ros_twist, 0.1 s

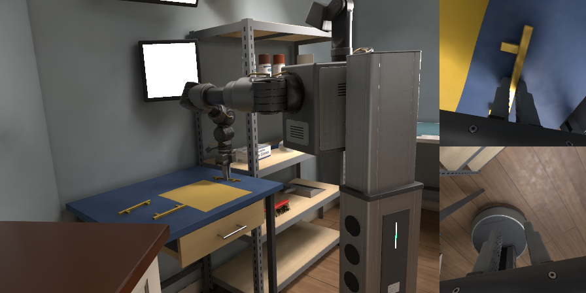R 425 -215 922, 0 0 -100, 0 -100 0, 32. L 559 211 793, 0 -1 -100, 56 -83 1, 10. Base. Camera -815 782 1234, 91 -36 -19, -38 -92 -6

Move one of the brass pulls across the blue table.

right_twist: {linear: {x: 0.000, y: 0.000, z: 0.000}, angular: {x: 0.00, y: 0.00, z: 0.00}}
right_gripper: {position: 0.032}
left_twist: {linear: {x: 0.001, y: 0.000, z: 0.157}, angular: {x: 0.00, y: 0.00, z: 0.00}}
left_gripper: {position: 0.000}
cmd_vel: {linear: {x: 0.000, y: 0.000}, angular: {z: 0.00}}
